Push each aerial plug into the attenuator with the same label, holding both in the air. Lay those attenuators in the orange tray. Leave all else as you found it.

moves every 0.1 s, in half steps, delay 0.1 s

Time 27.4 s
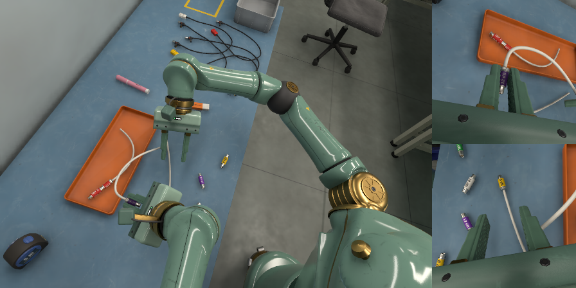C559 R499655326499576435400499501041e569631367 L475647293437566541532474591012e502616198

R565532524500466496500 L488480482524480495500e501486476
R544524511502472496500 L488484484518484494500e500490482
R526516505502478498500 L494490490512490496500
R512506502 L498494494508494500500
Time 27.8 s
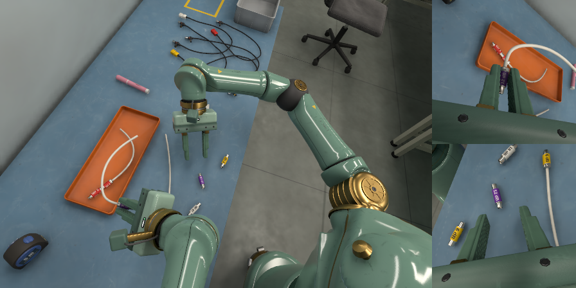C559 R513662331514577437403500478041e576632371 L472643290434562543517457589012e501614194

hold
L500498500500500500500
hold
R502500498
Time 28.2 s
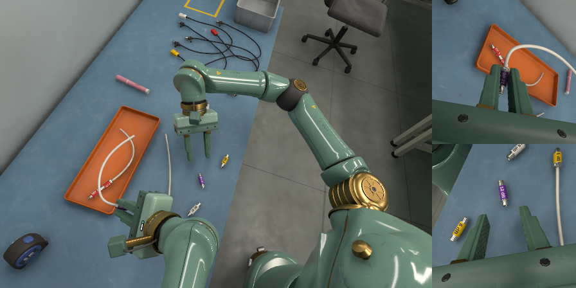C559 R514662332518577438404500473041e575632371 L472642289433560543515454588012e501614193

hold
R502500496500500500493 L502498498502498500500
R507512478 L500498496508492498500
R513526458500500500491 L496498494516486494500e500498494
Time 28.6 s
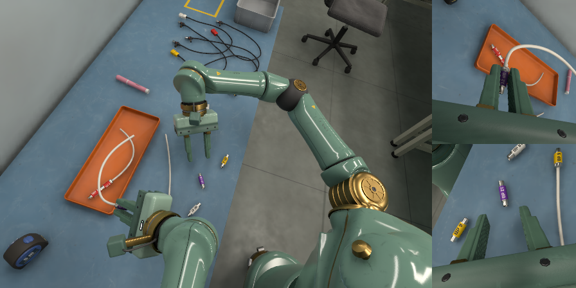C559 R514663331518577438404500473036e575632371 L472642289433560543514454587012e501615193

R515532450 L492496492522482491500e502490492
R515534454 L490494488526480491500e500494486
R513532466 L488494484528478491500e498500484
R507526478 L484494482528476491500e500494484
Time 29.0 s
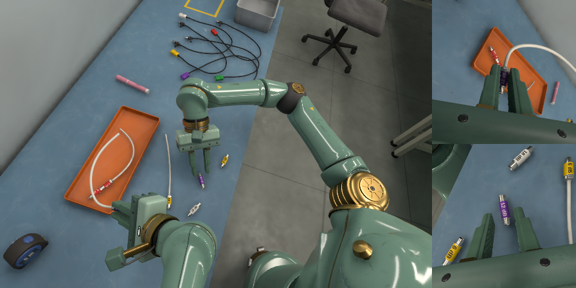C559 R517670322518577439404501473027e577636371 L470642287431558543500440580012e501614191

R504516488 L483492480526476491500e500496484
R502508494500498502473 L483492480526476491500e499502480
R502502498 L483492480528476489500e498502482
R502500498500500500500 L483494480528478491500e503490480
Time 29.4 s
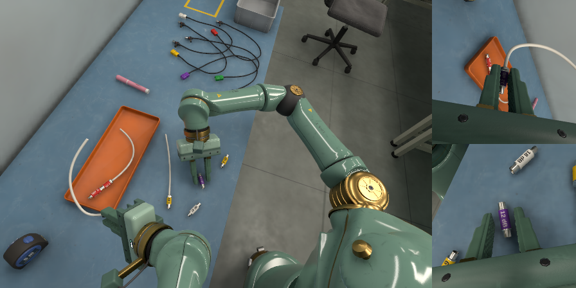C559 R517674319518577439404500472025e577639371 L466640283427554542482426564012e501614187

L483494480528478491500
L484492482526476491500
R500500500 L484494484526476489500
L486496488528476491500
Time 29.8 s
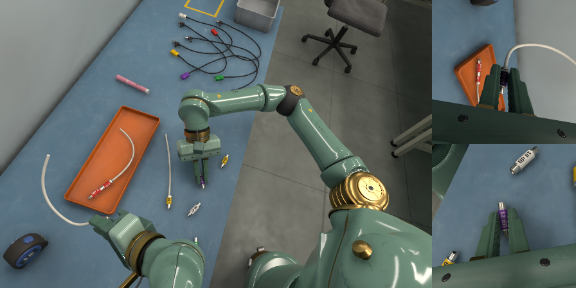C559 R517674319518577439404500472012e577639371 L462639279424551541466416543012e501614184

L488496490526478491500
R500496500 L492496494524480493500
R494472494 L494496498518484494500
R484446488500504498500 L498498500514488496500
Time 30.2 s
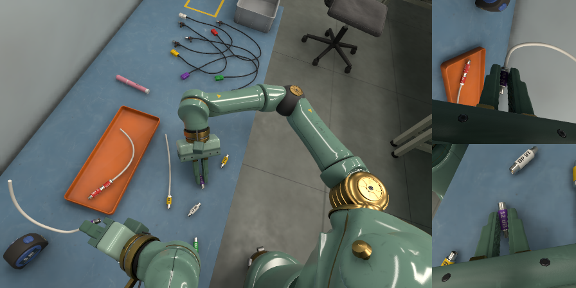C559 R517674319518577439404500472012e577639371 L459639277422549538455413519012e500617184

R476436483498512490500
R472440481499520480500
R473448479499526476500 L502498500500500500500
R475456479497528476500
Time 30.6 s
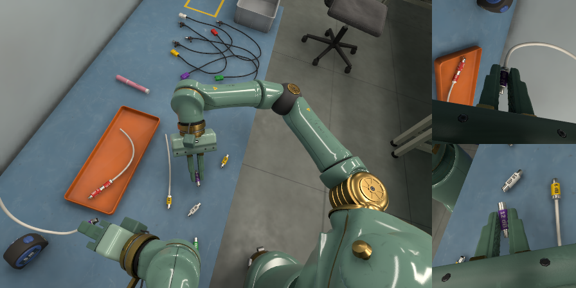C559 R513662316519575436402508480012e571634368 L459639277420548536452413511012e500618184

R476462481497528476500
R474466481499526476500
R471466479499526476500
R471468477497526476500
